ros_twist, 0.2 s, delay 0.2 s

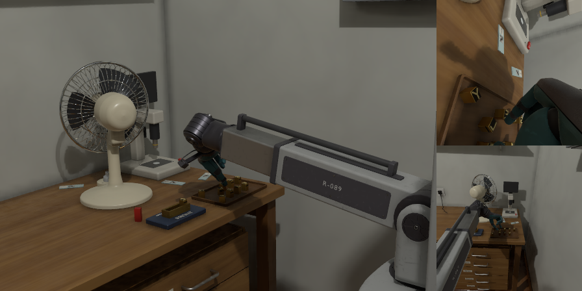R 708 -145 54, -27 -45 -85, 85 -52 0, 11, tips 15 26 122, 15 69 123, 6 36 87, -9 31 78, -18 32 70. Camera -311 1101 557, 62 -75 -24, -78 -63 -3

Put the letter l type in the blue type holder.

twist: {linear: {x: 0.025, y: -0.003, z: -0.060}, angular: {x: 0.00, y: 0.00, z: 0.03}}
gripper: {position: 0.004}
thumb: {thumb_x: 0.000, thumb_y: 0.006, thumb_z: -0.003}
index: {index_x: 0.000, index_y: -0.008, index_z: 0.000}
middle: {middle_x: 0.000, middle_y: -0.003, middle_z: -0.013}
ring: {ring_x: -0.001, ring_y: -0.003, ring_z: -0.006}
little: {little_x: 0.000, little_y: 0.000, little_z: -0.008}
